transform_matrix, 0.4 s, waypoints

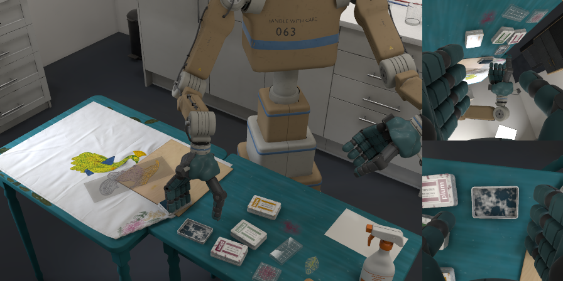R 615 -441 92, 32 -12 -94, -62 -78 -11, 108, tips 0 -69 180, 43 65 184, 14 65 184, -14 65 184, -43 65 184. L 662 38 242, -4 -77 -64, 91 -30 30, 76, tips 0 53 180, 43 -49 183, 14 -49 183, -14 -49 183, -43 -49 183. Camera 1686 -539 1147, -79 11 -60, 14 99 -1
right matrix: 0.721 -0.616 0.319 0.615 -0.614 -0.780 -0.118 -0.441 0.321 -0.111 -0.940 0.092; gripper: 0.108; thumb: 0.000 -0.069 0.180; index: 0.043 0.065 0.184; middle: 0.014 0.065 0.184; ring: -0.014 0.065 0.184; little: -0.043 0.065 0.184
left matrix: 0.416 0.908 -0.043 0.662 0.567 -0.296 -0.769 0.038 -0.711 0.295 -0.638 0.242; gripper: 0.076; thumb: 0.000 0.053 0.180; index: 0.043 -0.049 0.183; middle: 0.014 -0.049 0.183; ring: -0.014 -0.049 0.183; little: -0.043 -0.049 0.183

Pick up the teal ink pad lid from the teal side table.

right matrix: 0.795 -0.606 0.013 0.640 -0.606 -0.795 -0.020 -0.455 0.022 0.008 -1.000 0.042; gripper: 0.109; index: 0.043 0.066 0.183; middle: 0.014 0.066 0.183; ring: -0.014 0.066 0.184; little: -0.043 0.066 0.183
left matrix: 0.416 0.908 -0.044 0.663 0.567 -0.297 -0.769 0.038 -0.711 0.295 -0.638 0.242; gripper: 0.077; middle: 0.014 -0.050 0.183
